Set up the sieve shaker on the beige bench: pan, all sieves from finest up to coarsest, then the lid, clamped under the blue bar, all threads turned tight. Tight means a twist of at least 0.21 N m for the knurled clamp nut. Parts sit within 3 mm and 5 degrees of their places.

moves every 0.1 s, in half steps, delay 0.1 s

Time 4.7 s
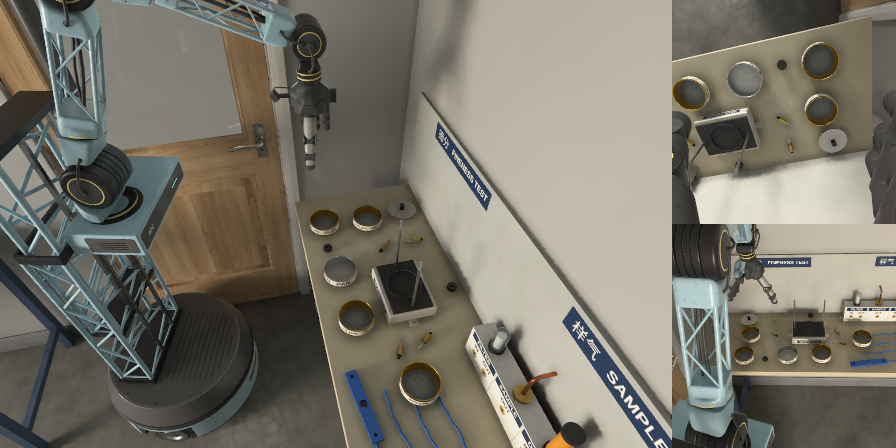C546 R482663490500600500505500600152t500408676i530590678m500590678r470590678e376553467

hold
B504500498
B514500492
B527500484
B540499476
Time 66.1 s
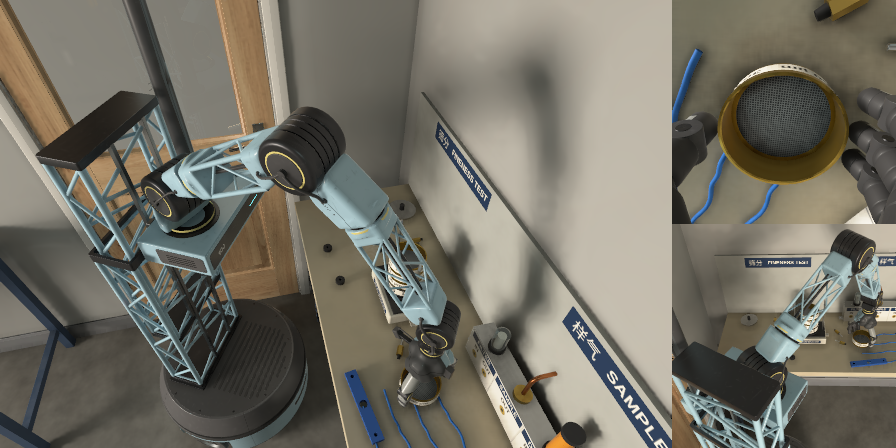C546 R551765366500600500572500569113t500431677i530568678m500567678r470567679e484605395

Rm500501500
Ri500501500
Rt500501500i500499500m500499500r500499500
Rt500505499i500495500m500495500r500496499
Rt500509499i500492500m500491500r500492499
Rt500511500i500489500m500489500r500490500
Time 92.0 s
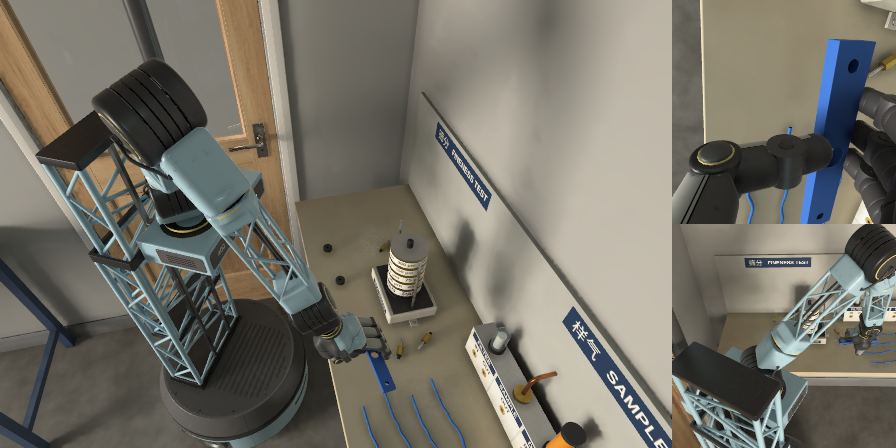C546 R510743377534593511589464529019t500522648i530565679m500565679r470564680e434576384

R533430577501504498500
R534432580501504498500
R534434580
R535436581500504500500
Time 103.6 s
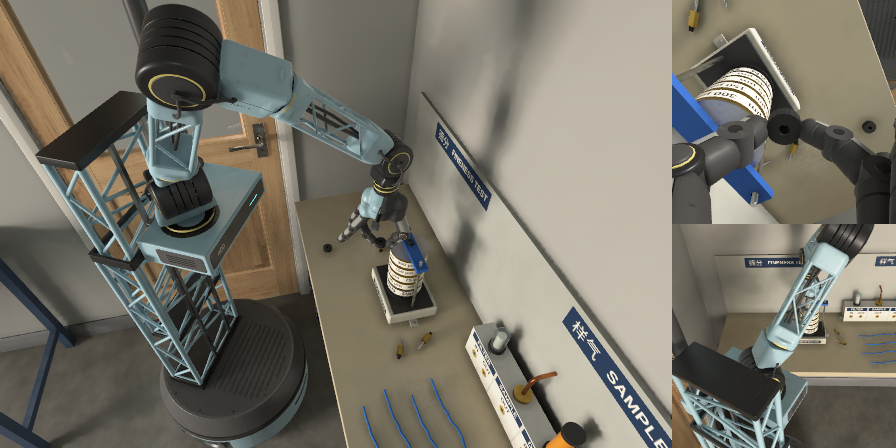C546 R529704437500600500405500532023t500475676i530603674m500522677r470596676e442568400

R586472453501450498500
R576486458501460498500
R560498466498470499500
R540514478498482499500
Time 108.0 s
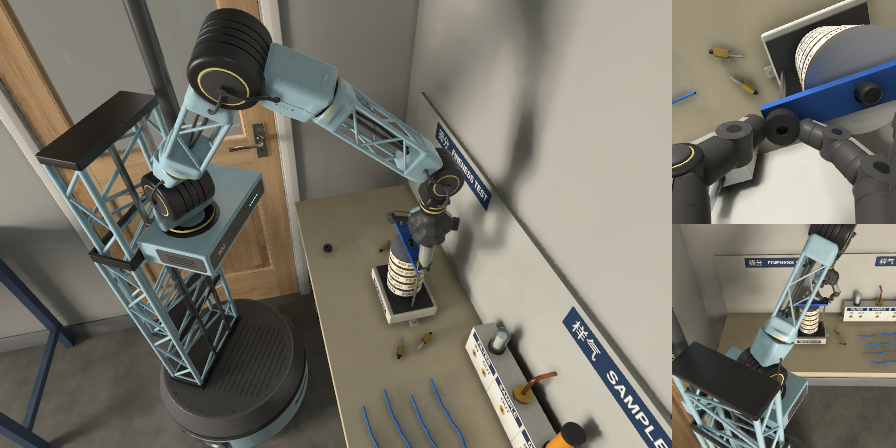C546 R552707422500600500528500596022t500474676i530602674m500520677r470594676e458572410

R496498505502598501500
R496498505502596501500
R495500506499598502500
R497498508499598502500
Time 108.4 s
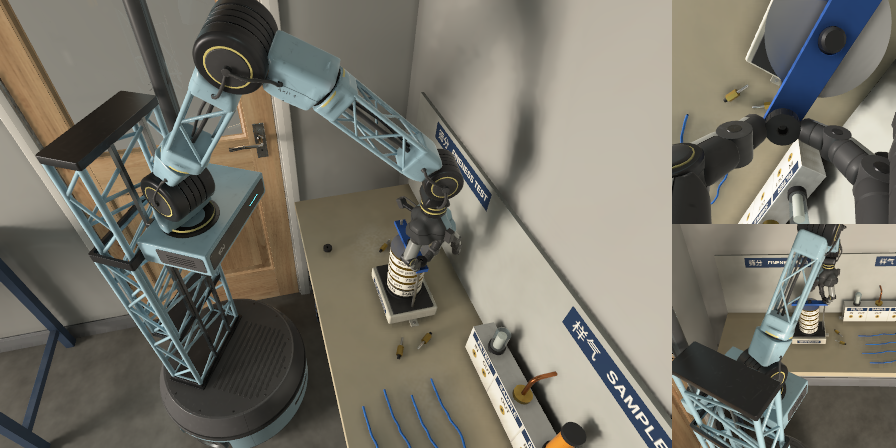C546 R552707421500600500589500546023t500475676i530602674m500521677r470594676e460569421

R497498508500596500500
R498498506500596500500
R499498507500596500500
R501498506500598500500e505496529
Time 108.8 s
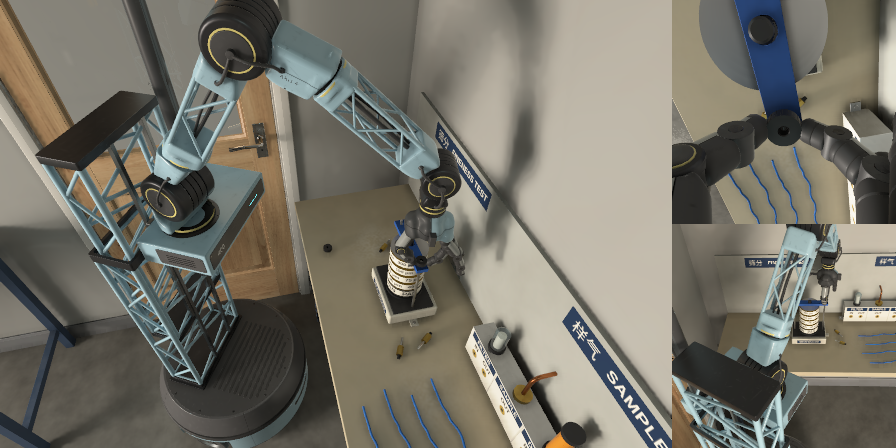C546 R552708421500600500599500487022t500476676i530602674m500521677r470594676e460568427

R501498506500598500500
R501498506500596500500
R502498507500596500500
R502498504500596500500
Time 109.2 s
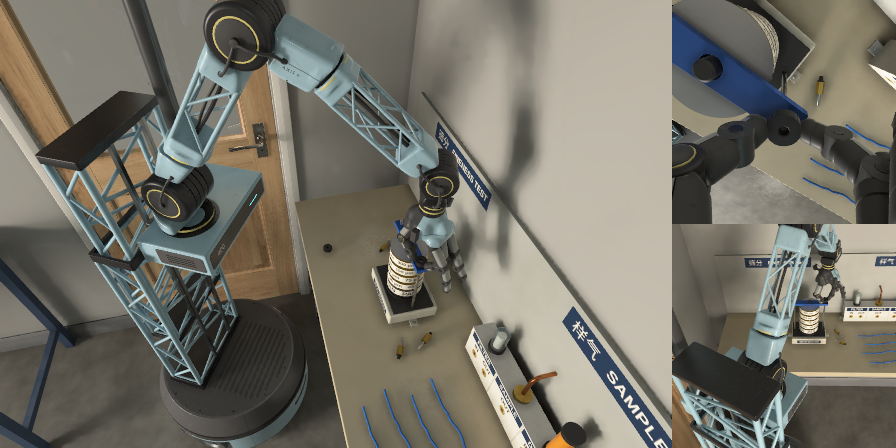C546 R551708421500600500560500420022t500476676i530602674m500521677r470594676e462567435

R502498504500596500500
R502498504500596500500
R503498502498598499500
R503498502498598499500
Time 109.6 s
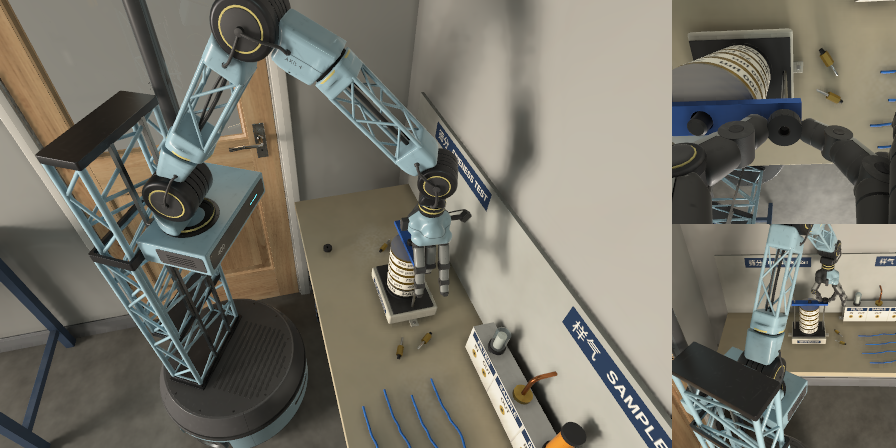C546 R551708422500600501504501400022t500476676i530602674m500522677r470594676e463567441

R502498501500596500500
R502498501500596500500
R502498501500598500500
R500498500500598500500
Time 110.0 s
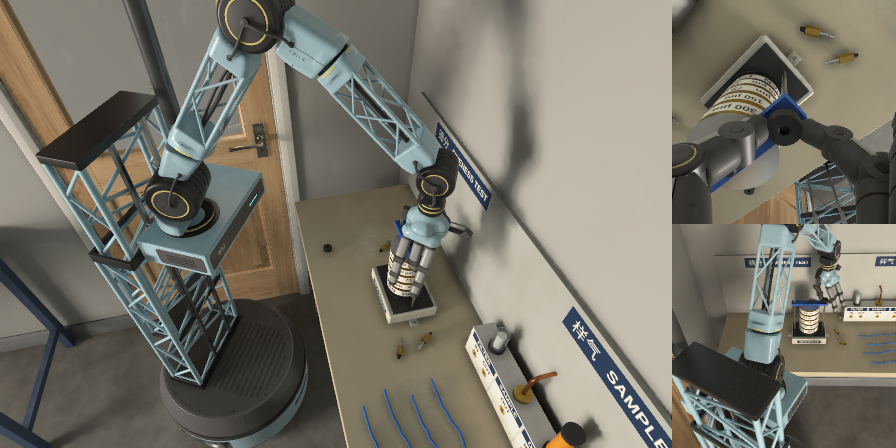C546 R551708422500600500438500421022t500476676i530602674m500522678r470594676e464567448

R500498500500596500500e508504529
R500498500500596500500
R498498499500596500500
R498498499500582500500
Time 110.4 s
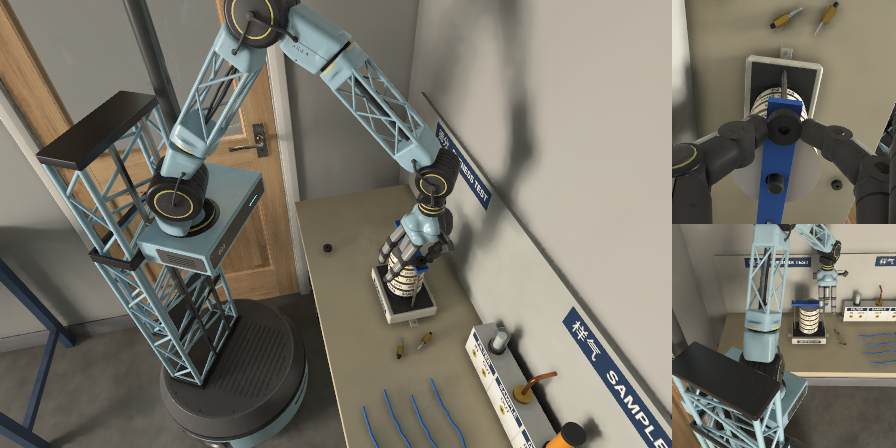C546 R552708422500600501402501480022t500476676i530602674m500521677r470594676e466568455

R498498499499546502500
hold
hold
R500500500500500500500
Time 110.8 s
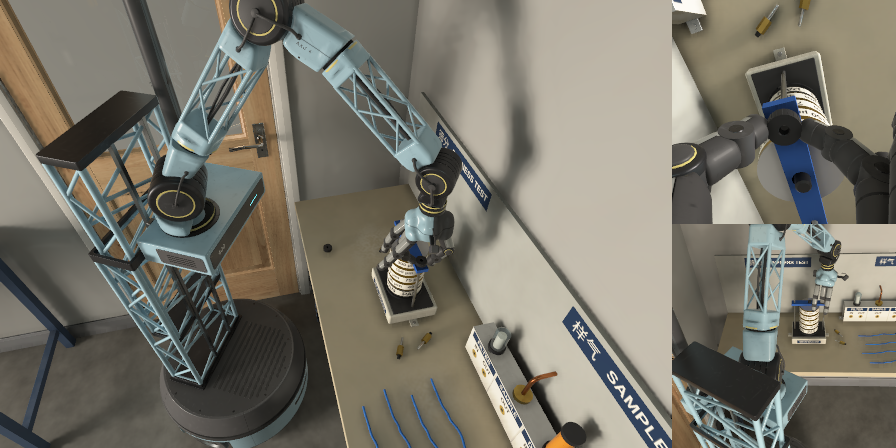C546 R552708422500600500400500510022t500476676i530602674m500521678r470594676e467569459

hold
R498498499
hold
R500500500
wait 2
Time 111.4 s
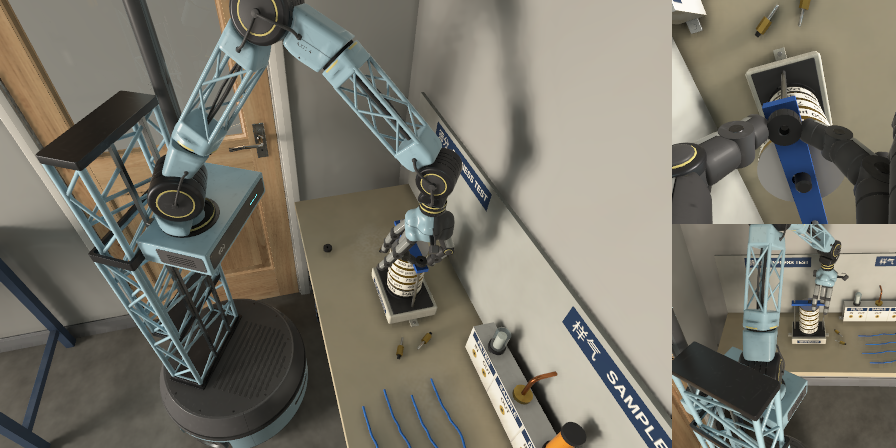C546 R552708422500600500400500510022t500476676i530602674m500522678r470594676e468569459

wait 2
R498498499t500508497i500504498m500489496
R496498499500498500500t500501500i500501500m500499500
R496496499500494500500t500499500m500501500
R497496498500490500500
R498498499500474500500t500500499m500501500
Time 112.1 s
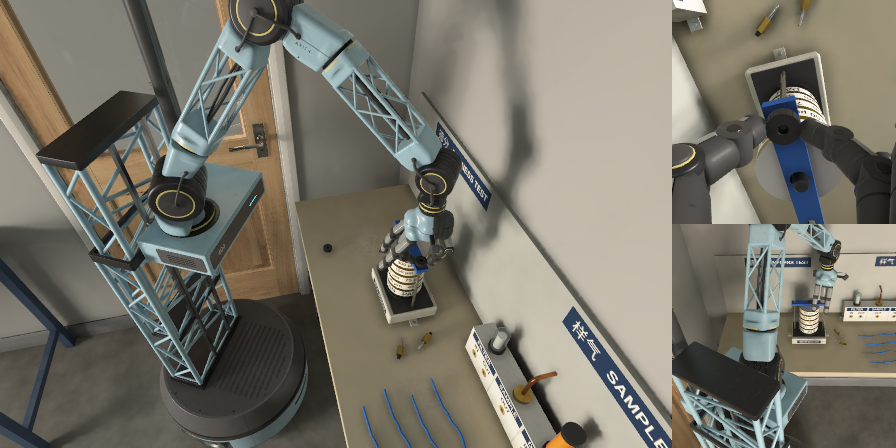C546 R552707422500600500400500507026t500473676i530601674m500523678r470594676e467569459

R498500499500454500500t500500499m500501500
R498500499500430500500t500497499i500506497m500505500r500506497
R498500499501412498500t500494499i500509495m500508500r500518491
R500500500501404498500i500513491m500506500r500520489
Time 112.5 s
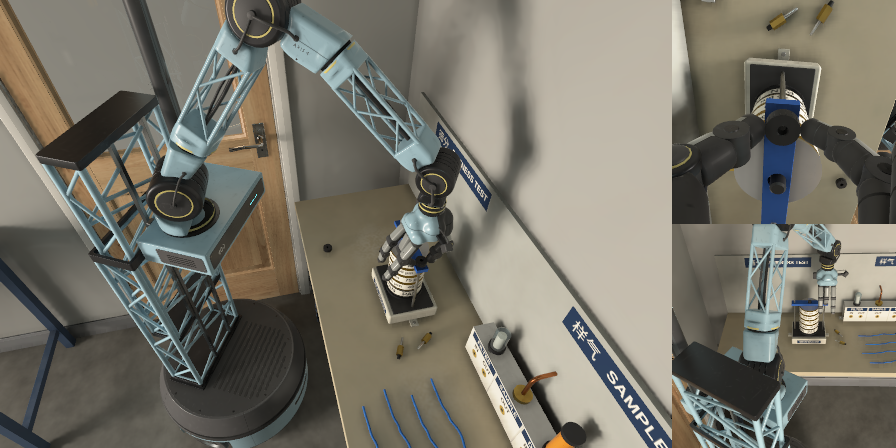C546 R551708422500600500408500460033t500471676i530604673m500527678r470600674e466568454

R501498498500404500500t500497500i500516488m500503500r500516490
R501498498500404500500i500510492r500513490
R500500500500404500500i500509493r500511491
R500500500500404500500
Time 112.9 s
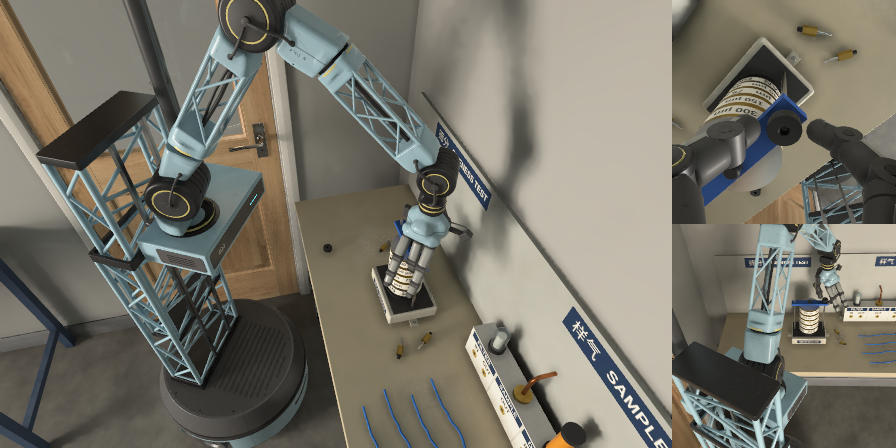C546 R552707422500600500448500414039t500468675i530613666m500530678r470618663e465567449

R500500500502404501500i500505496r500505496
R501500498502404501500i500505496
R501500498500404500500i500505496
R500500500501404498500
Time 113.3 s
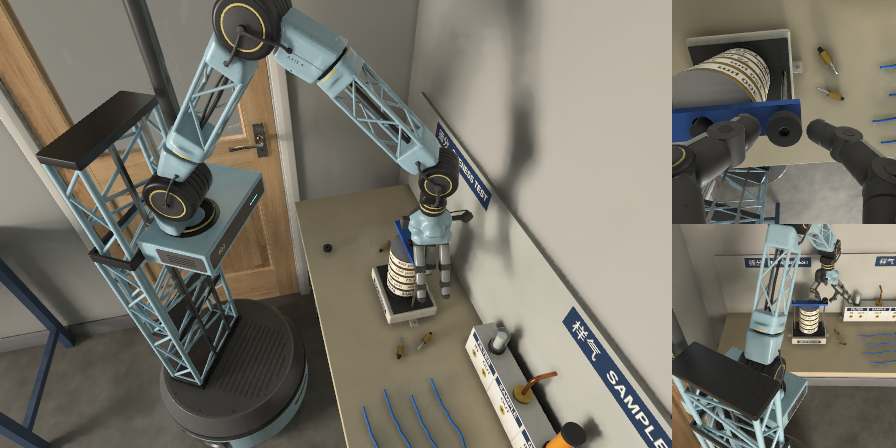C546 R552707422500600500516500401039t500468676i530617664m500530678r470625657e463567442

R500500503503404500500i500505496
R500500500502404501500i500505495
R501500498500404500500i500504496e493502461
R500498500500404500500i500504496
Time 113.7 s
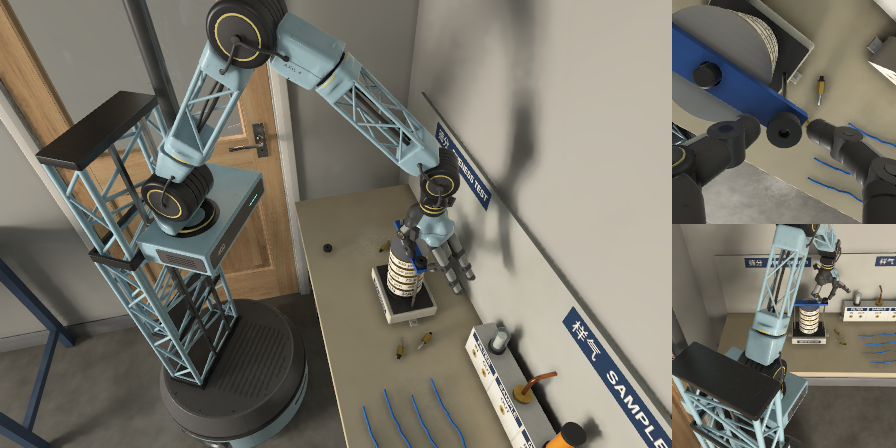C546 R552707422500600500576500435039t500468676i530621660m500530678r470625657e462567435

R500498500500406500500
R502500501500406500500
R500500503502404501500
R499500502502404501500
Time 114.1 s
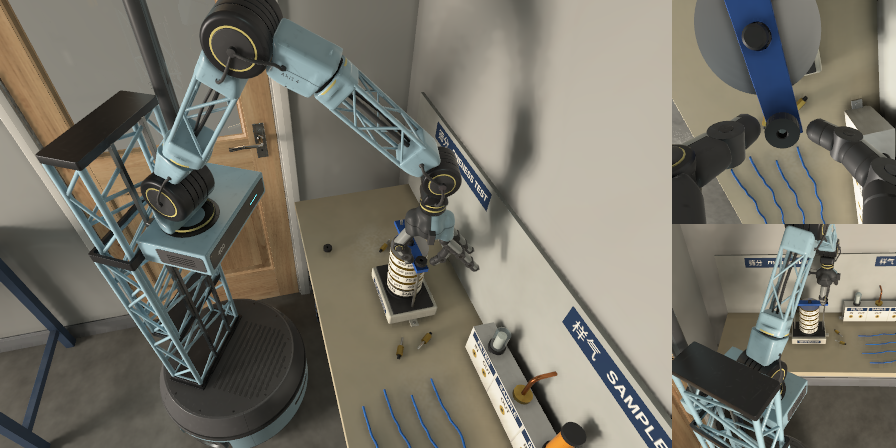C546 R552707422500600500600500500039t500468676i530621660m500530678r470625657e461567428

R500498500501404498500
R500500500501404498500
R498500499500404500500
R498500499500404500500
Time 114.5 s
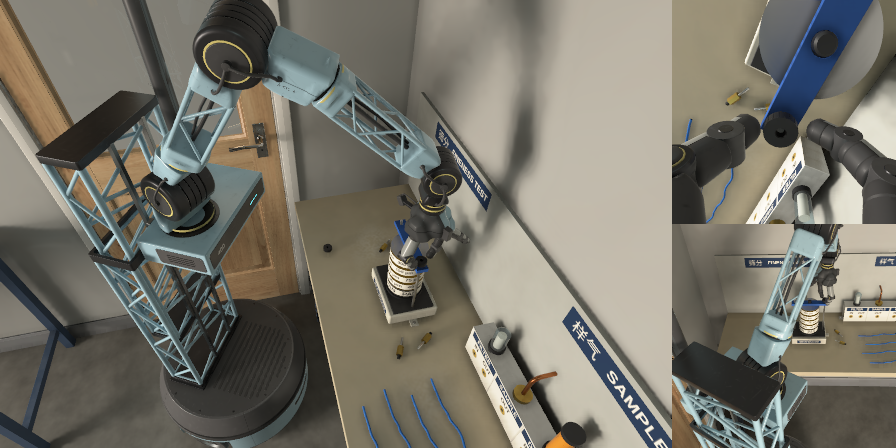C546 R552707422500600500576500565039t500468676i530621660m500530678r470625657e459569421

R499500502500404500500e492512455
R499500502502404501500
R500500500502404501500
R500500500500404500500
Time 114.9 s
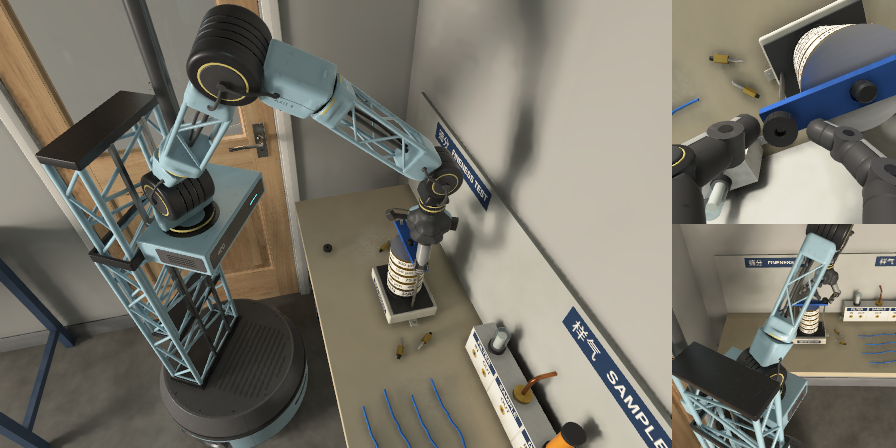C546 R552707422500600500516500599039t500468676i530621660m500530678r470625657e458571412

R499500502500402500500
R497500500500400500500
R498500499500400500500
R498500499500400500500
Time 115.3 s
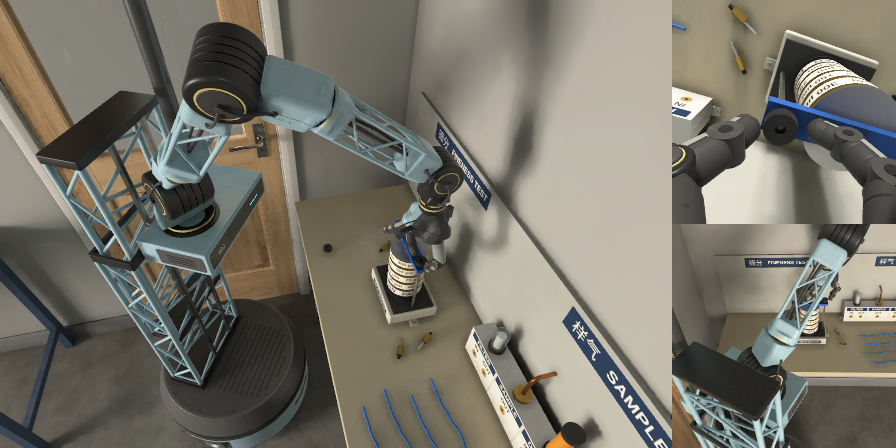C546 R552707422500600500447500585039t500468676i530621660m500530678r470625657e457574403

R500500500503402500500
R500500500502404501500
R500500500500430500500e495524461
R500500500500466500500
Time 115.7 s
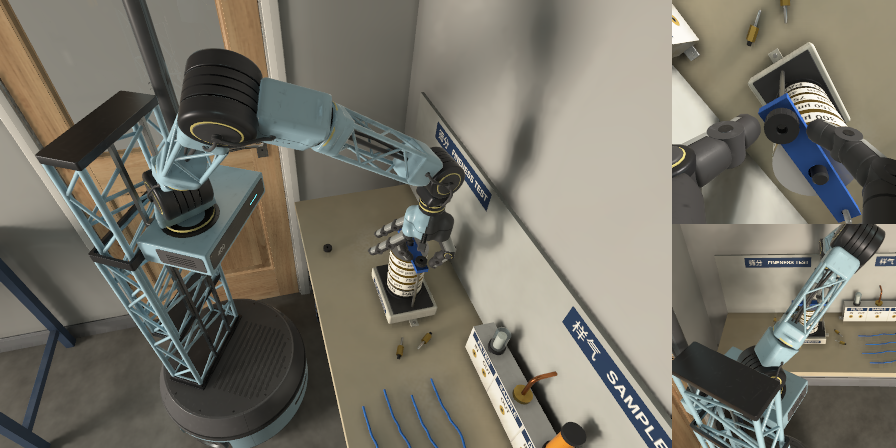C546 R551707422500600500405500530039t500468676i530621660m500530678r470625657e456580393

R500500500
hold
Ri500504497
Rt500503500m500497500
